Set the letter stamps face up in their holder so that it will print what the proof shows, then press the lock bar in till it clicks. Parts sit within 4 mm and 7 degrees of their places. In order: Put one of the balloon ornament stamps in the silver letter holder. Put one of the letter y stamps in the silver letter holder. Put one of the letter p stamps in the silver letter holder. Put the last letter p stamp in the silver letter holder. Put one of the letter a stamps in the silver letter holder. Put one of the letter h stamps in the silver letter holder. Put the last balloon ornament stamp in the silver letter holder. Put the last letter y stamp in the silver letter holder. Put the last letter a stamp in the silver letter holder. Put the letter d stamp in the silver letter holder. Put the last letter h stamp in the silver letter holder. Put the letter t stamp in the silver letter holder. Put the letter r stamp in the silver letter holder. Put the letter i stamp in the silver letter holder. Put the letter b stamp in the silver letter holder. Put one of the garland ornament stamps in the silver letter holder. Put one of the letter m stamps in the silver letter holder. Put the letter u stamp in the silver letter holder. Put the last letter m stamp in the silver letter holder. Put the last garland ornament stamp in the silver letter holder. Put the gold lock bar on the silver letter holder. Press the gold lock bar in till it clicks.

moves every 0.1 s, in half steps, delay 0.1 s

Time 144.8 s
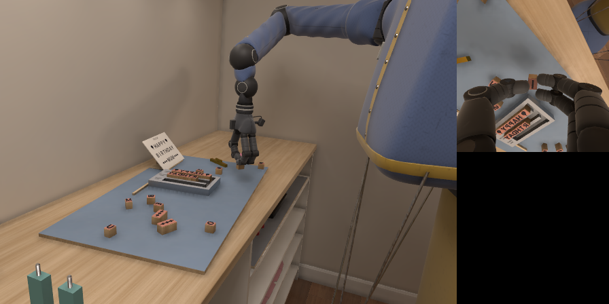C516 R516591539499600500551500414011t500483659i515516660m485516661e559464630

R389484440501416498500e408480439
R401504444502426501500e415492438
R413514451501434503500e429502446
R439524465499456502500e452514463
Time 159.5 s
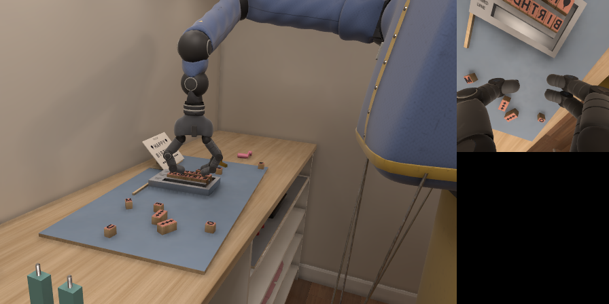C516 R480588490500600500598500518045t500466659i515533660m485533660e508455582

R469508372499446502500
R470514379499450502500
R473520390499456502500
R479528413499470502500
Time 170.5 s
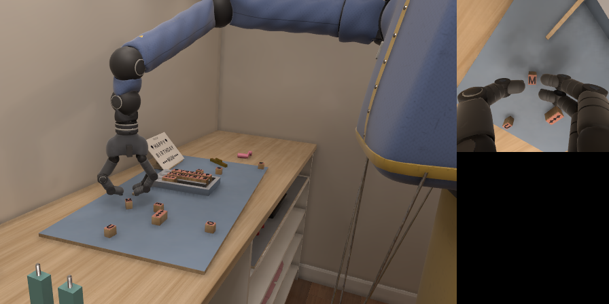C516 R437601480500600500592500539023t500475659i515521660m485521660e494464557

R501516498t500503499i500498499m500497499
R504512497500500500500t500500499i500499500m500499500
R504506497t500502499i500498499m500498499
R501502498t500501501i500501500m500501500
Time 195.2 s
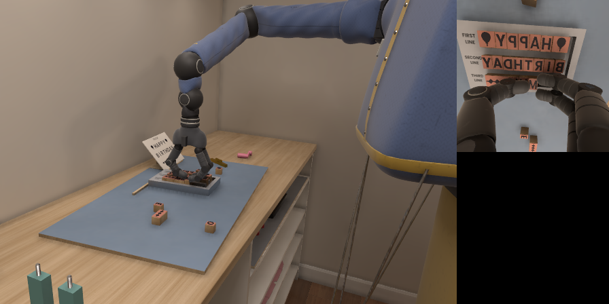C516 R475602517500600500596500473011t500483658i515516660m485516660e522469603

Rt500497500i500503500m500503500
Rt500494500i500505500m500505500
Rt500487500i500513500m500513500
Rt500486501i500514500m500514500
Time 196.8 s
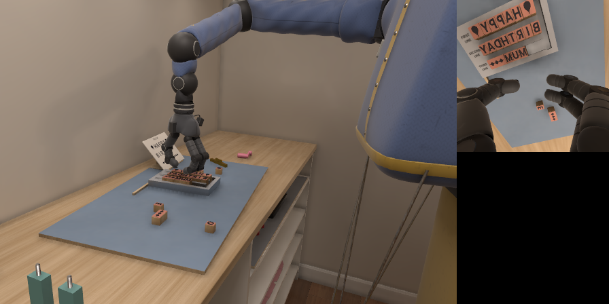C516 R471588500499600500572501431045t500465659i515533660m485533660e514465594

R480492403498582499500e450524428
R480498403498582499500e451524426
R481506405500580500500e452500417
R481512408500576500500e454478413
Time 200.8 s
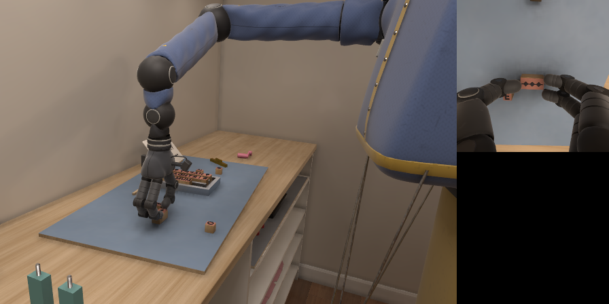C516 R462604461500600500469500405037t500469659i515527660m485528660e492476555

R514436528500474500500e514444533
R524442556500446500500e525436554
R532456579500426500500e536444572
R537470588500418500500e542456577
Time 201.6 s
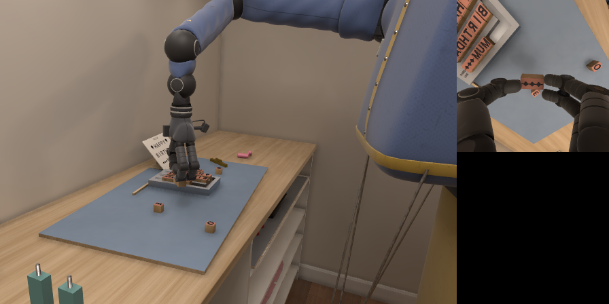C516 R473588488500600500552500415037t500469659i515527660m485528661e506455579

R537506588500420500500e555486571
R536514581501430498500e549492561
R530522566503450499500e540504551
R520524547502472501500e528512536
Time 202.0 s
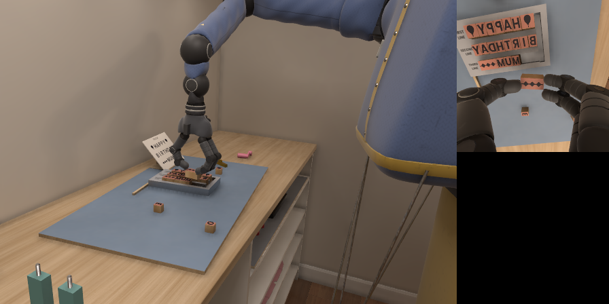C516 R481590507500600500591500458037t500469659i515527660m485528661e517451594

R513522527500490500500
R506514510501498498500
R503504499
hold
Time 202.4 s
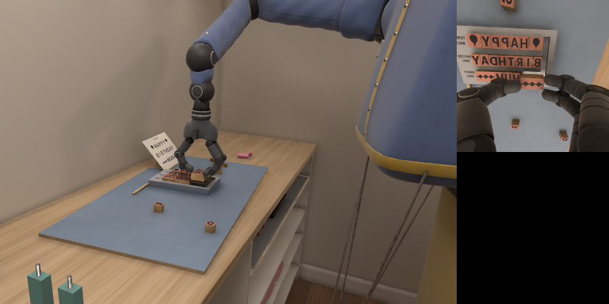C516 R484595515500600500596500471037t500469659i515527660m485528661e521454599

hold
R501498498
hold
hold
hold
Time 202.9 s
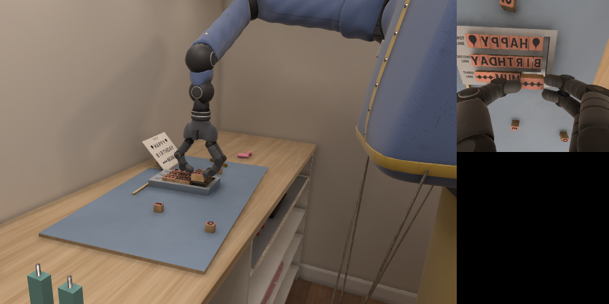C516 R484596515500600500595500470037t500469659i515527660m485528661e521454599

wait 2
R502498496500498500500
R499502497
R499506497
R500510496
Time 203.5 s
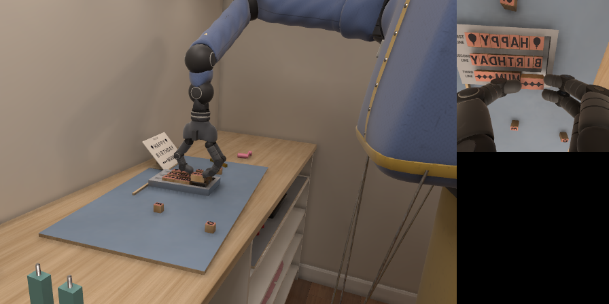C516 R484596515500600500596500471037t500469659i515527660m485528661e520454599

R502512496
R501512498
R501512498
R501512498
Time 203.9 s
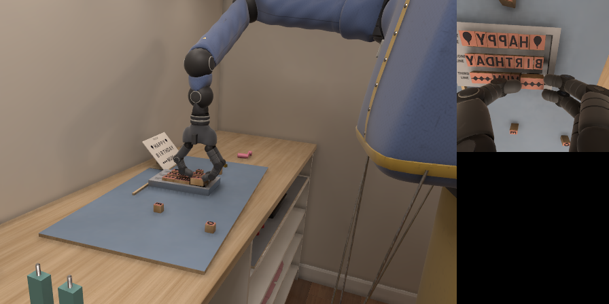C516 R484599514500600500596500471037t500469659i515527660m485528661e520456599

R498508499
R498504499
R499502497
R501500498
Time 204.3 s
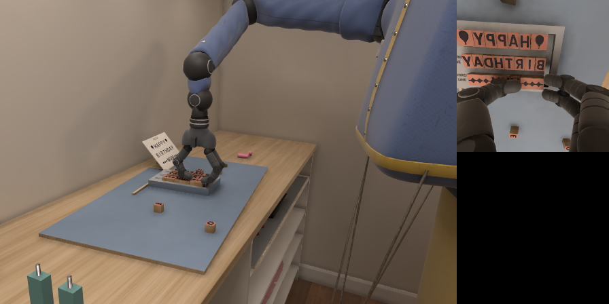C516 R483602515500600500596500471037t500469659i515527660m485528661e519458598

R501498498
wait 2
Rt500504498i500498500m500496498
Rt500502499i500499500m500498499
Rt500499500i500501500m500501500
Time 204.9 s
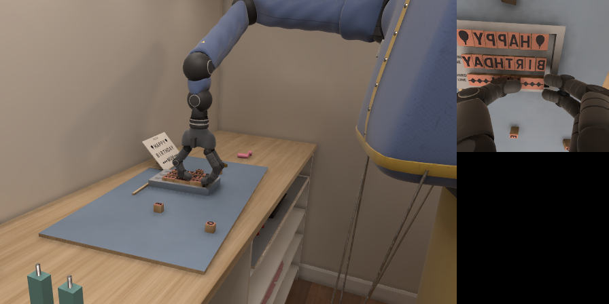C516 R483602515500600500596500471037t500469659i515528660m485528661e519458598

Rt500498500i500502500m500502500
Rt500496500i500503500m500503500
Rt500496500i500504500m500504500
Rt500497500
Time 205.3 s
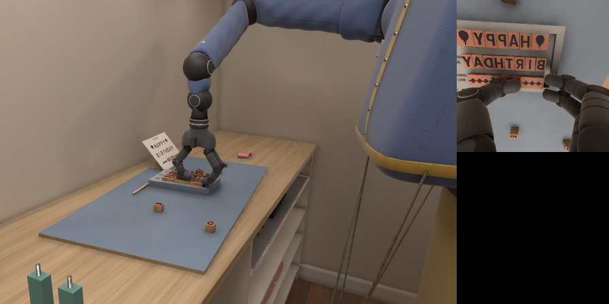C516 R483602515500600500596500471040t500467659i515529660m485529661e519458598

hold
hold
R501490498
R501478498
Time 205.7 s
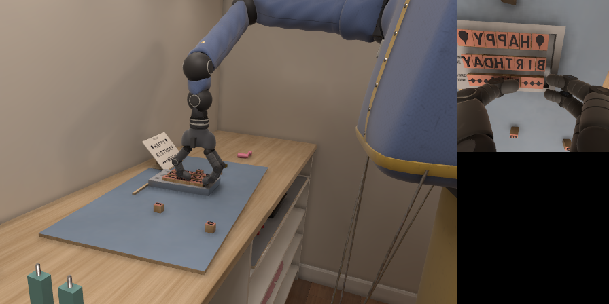C516 R483602515500600500596500471046t500464659i515532660m485532661e519458598

R505462512499496502500t500501500i500501500m500501500
R508448532499490502500e535462528
R515448565502478501500
R520456597502464501500t500501500
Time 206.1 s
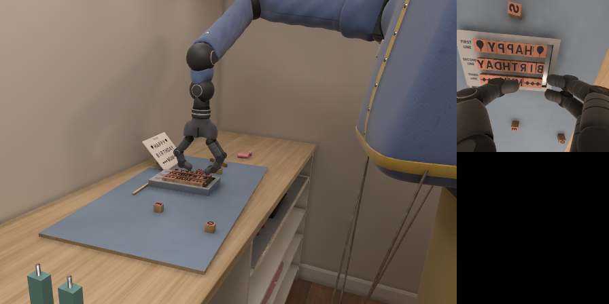C516 R484593520499600500597501477045t500465659i515533660m485533661e524453602

R524470620500454500500e597474577
R525480627501448498500
R525488627501448498500
R524494624503448499500e599498565
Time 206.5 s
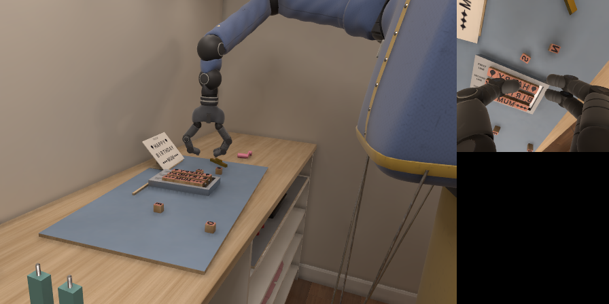C516 R489588546500600500599500512045t500466659i515533660m485533661e544446618

R525500627502448501500e594500553
R525508622502448501500
R524516615502454501500e586538547
R521522604503462499500e582566546
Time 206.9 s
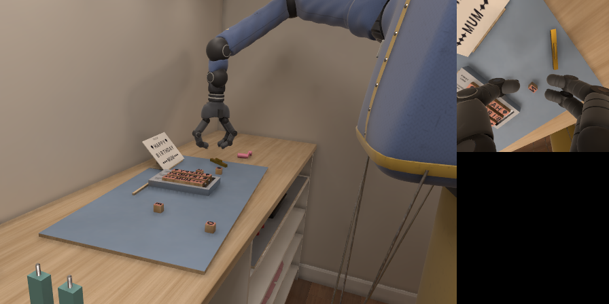C516 R494589574500600499587501550045t500466659i515533660m485533661e565446631

R516528579503474499500e564576537
R511532551502488501500e540564522
R506524523504496502500e519544510
R503512506e509534505
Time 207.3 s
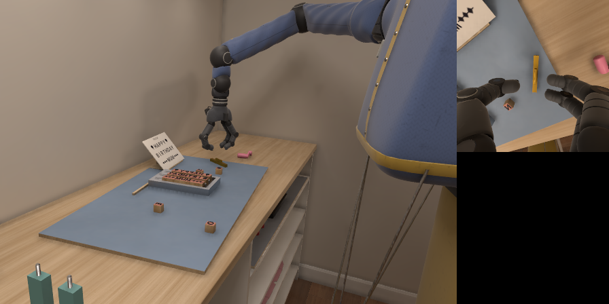C516 R497596590500600499578500563045t500466659i515533660m485533661e580460639

R503504499
hold
R502498496500500500500
hold
hold
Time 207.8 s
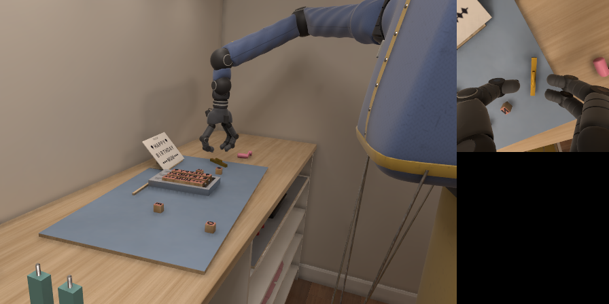C516 R497597591500600500578500563045t500466659i515533660m485533661e581463639

hold
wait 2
R504504497t500503500i500498500m500497500
R507514495t500512500i500489500m500489500
R509524496500498500500t500513500i500488500m500487500
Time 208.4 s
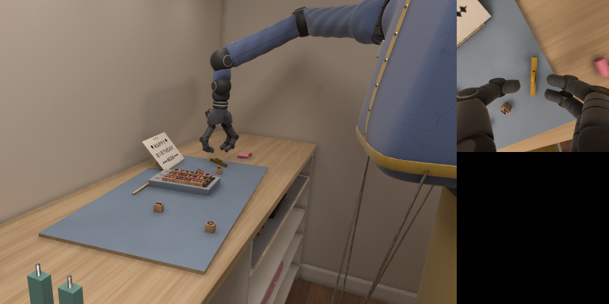C516 R498599590500600500578500563042t500468659i515532660m485532661e581464639

R507528495t500511499i500487499m500487499e503526504
R505526496t500506499i500494499m500494499e504532502
R504520497t500497500i500499500m500499500e504528502
R504512497t500496499i500498499m500498499e505520503
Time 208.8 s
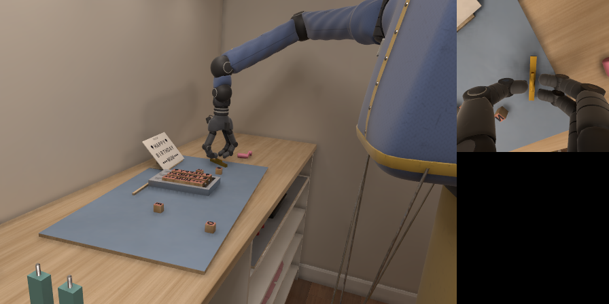C516 R499605590500600500577500564016t500480658i515519660m485519660e580468640

R501502498t500499500i500498500m500498500e501506498
Rt500501500i500499500m500499500e502504501
Rt500503499i500498499m500498499
R499494497t500501500i500500501m500499500
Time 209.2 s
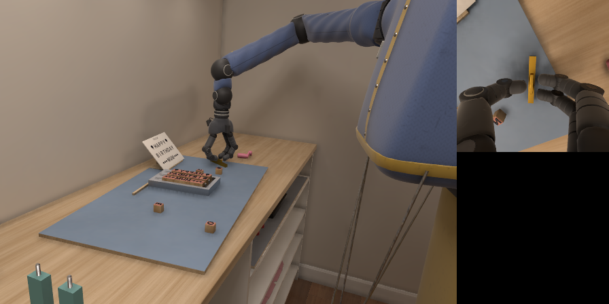C516 R499606590500600500577500564017t500478658i515518660m485517660e581471640

Rt500502500i500499500m500498500
Rt500503501m500500501
Rt500501500m500499500
Rt500505500i500495500m500495500
hold
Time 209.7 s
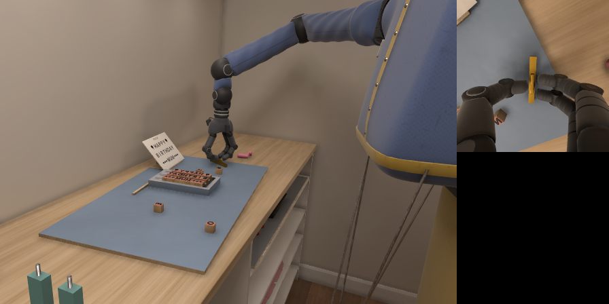C516 R499607590500600500577500564013t500481658i515517660m485516660e581470640

Rt500504500i500495500m500495500
Rt500504500i500495500m500495500
Ri500495500m500495500
Rt500504500i500495500
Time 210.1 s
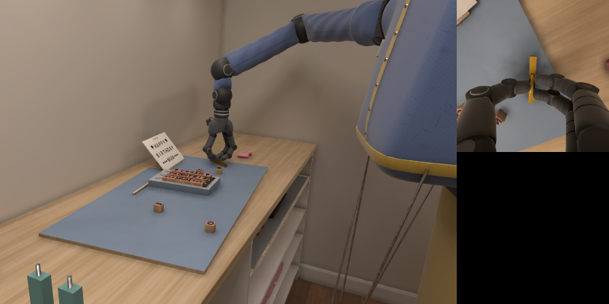C516 R499607590500600500577500564003t500486658i515511660m485510660e581470640

Rt500500499i500500499m500499499
Rt500502498i500500499m500498498
hold
R501496498t500503499i500498500m500497499
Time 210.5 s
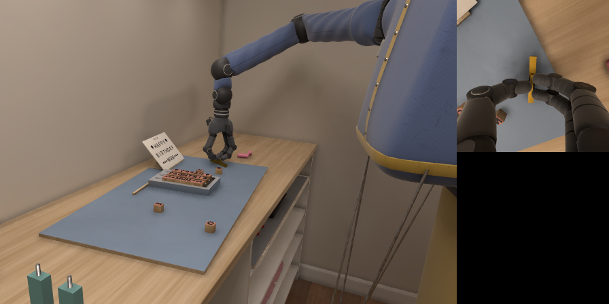C516 R499607590500600500577500564000t500487658i515509659m485509660e581470640

R501494498m500496499
Rt500504498i500497499
R502494496t500505497i500496498m500496498
R502492496t500506497m500495498
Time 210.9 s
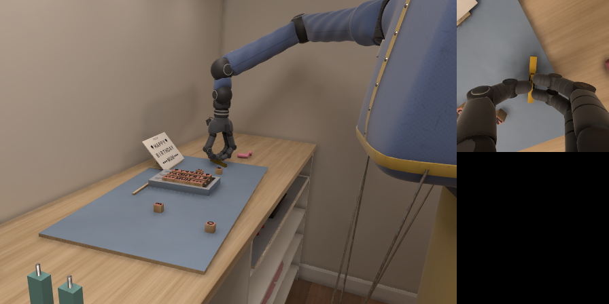C516 R499606590500600500577500564000t500487659i515508660m485508660e581470640

R501492498m500495497
R501490498t500507496i500495497m500494497
R502486496
R502478496
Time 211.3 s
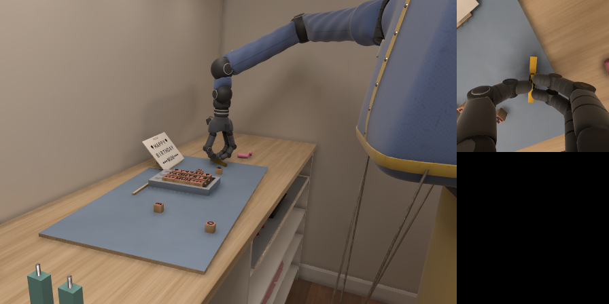C516 R499605590500600500577500564000t500487659i515508660m485508661e581470640

R503462495
R503442490
R499436463500510500500
R493444424500528500500
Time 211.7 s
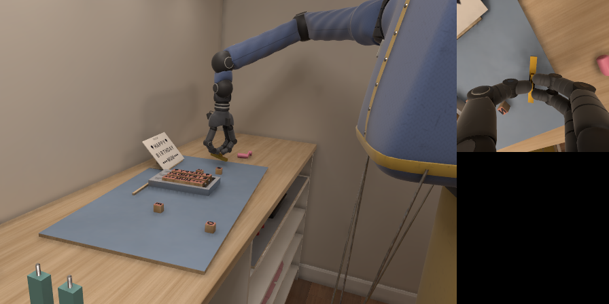C516 R499598589500600500577500564000t500487659i515508660m485508661e583467640

R493462391501542498500e434488476
R490476376499552497500e419486470
R492484373499556497500
R492490375498556499500
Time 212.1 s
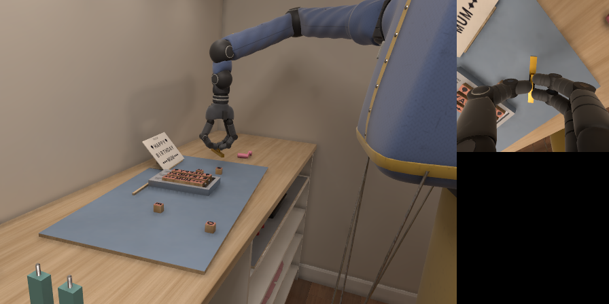C516 R497590569500600500592500539000t500487659i515508660m485508661e571464636

R494498376498558499500e411510454
R493502374498558499500e404508446
R491506382500552500500
R493514391500544500500
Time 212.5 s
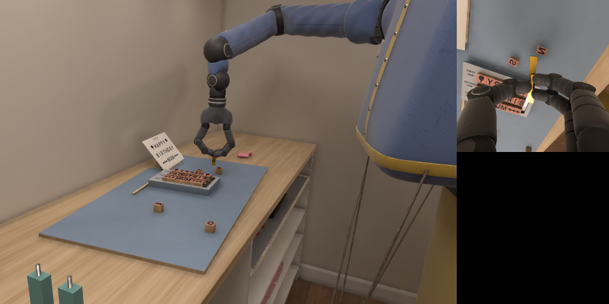C516 R495589542500600500600500497000t500487659i515508660m485508661e550465625

R495520413497532501500
R499522438497518501500
R500518466e476512480
R501512485e488506493
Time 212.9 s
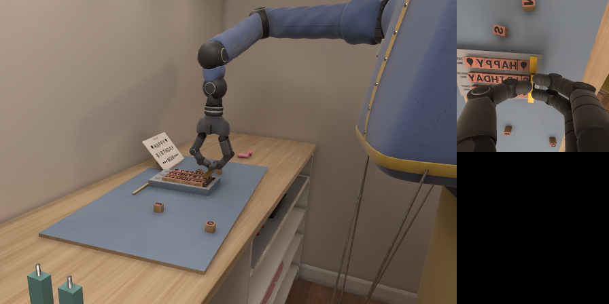C516 R493594523500600500596500472000t500487659i515508660m485508661e534470614

R501504494500500500500e500508500
Re504506505
hold
hold
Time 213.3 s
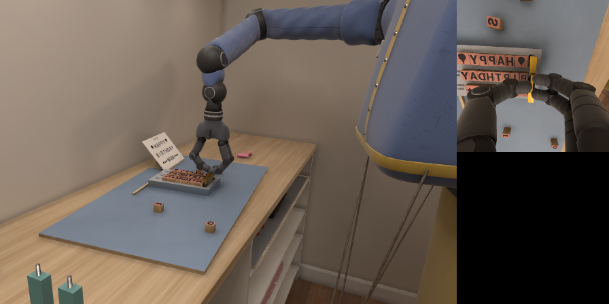C516 R493596521500600500596500471000t500487659i515508660m485508661e532471612

hold
hold
hold
hold
R501500498
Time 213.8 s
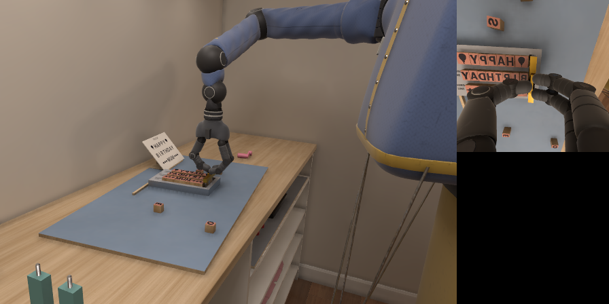C516 R493596521500600500596500472000t500487659i515508660m485508661e532470612

R503504499500498500500
R503508499
R501510498
R499508497
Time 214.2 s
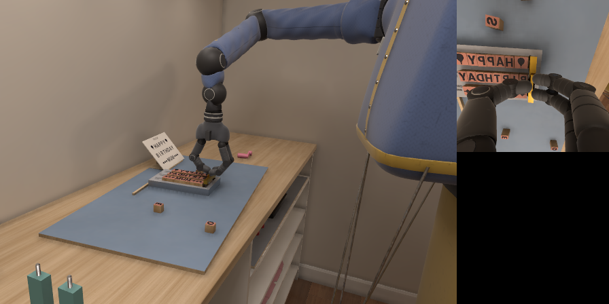C516 R493598521500600500596500472000t500487659i515508660m485508661e532471613

R496504498
R498502499
R501504498
R501504498
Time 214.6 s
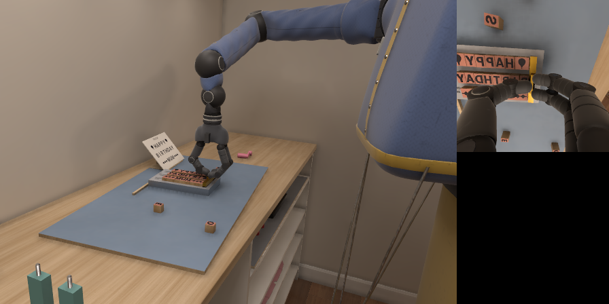C516 R493600521500600500596500472000t500487659i515508660m485508661e532473612

R501504498
R501504498
R503502499
R503502499
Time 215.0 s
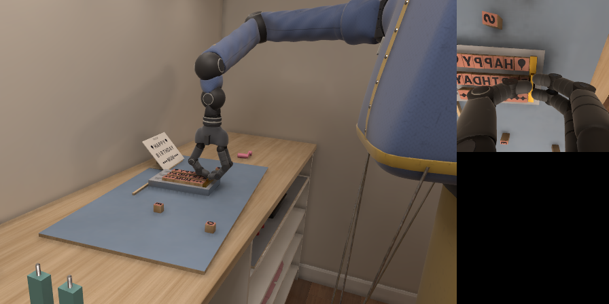C516 R493601521500600500596500472000t500487659i515508660m485508661e532474612

R501502498
R500502496
hold
hold
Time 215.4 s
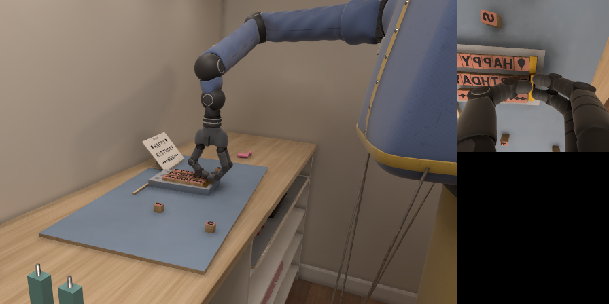C516 R493602521500600500596500472000t500487659i515508659m485508661e532474612

R503498499
hold
hold
R503494499
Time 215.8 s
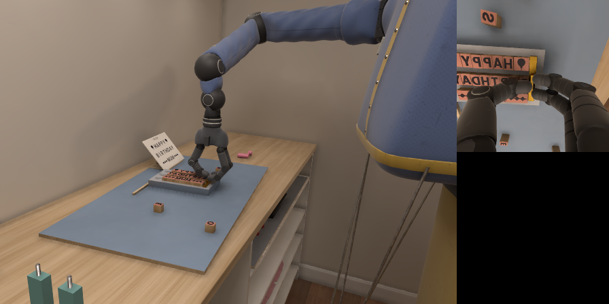C516 R493602521500600500596500472000t500487659i515508659m485508661e532474612

R503492499
R502494496
R499494493
R499496490
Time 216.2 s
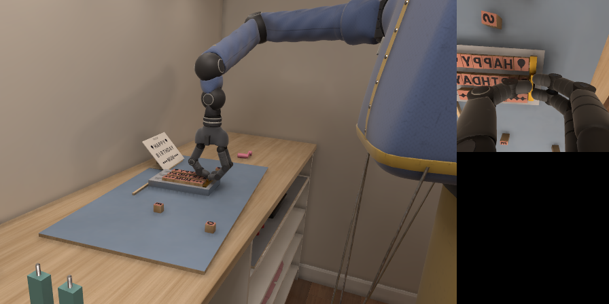C516 R493601521500600500596500472000t500487659i515508660m485508661e532474612

R499496490
R500500491
hold
R501502494
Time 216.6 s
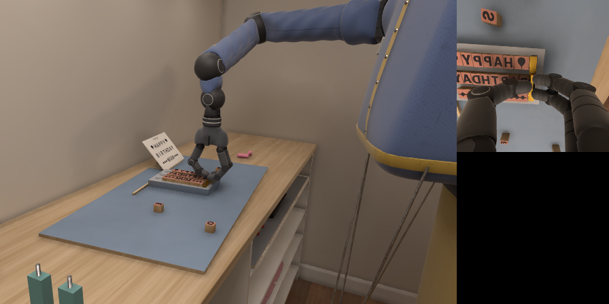C516 R493601521500600500596500472000t500487659i515508660m485508661e531474611

hold
R500500496
hold
hold
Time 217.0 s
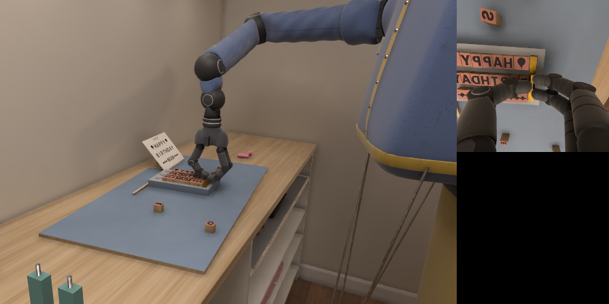C516 R493602521500600500596500472000t500487659i515508660m485508661e531475612

Rt500506497i500496499m500496498
Rt500502499i500499499m500498499
Rt500499500i500501500m500501500
Rt500497500i500502500m500502500
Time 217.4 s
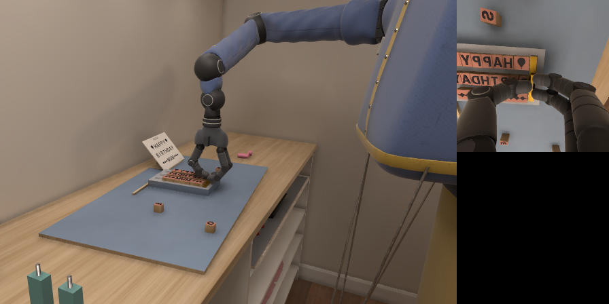C516 R493602521500600500596500472000t500487659i515509660m485508661e531475612

Rt500496500i500504500m500504500
Rt500495500i500505500m500505500
Rt500494500i500506500m500507500
Rm500505499
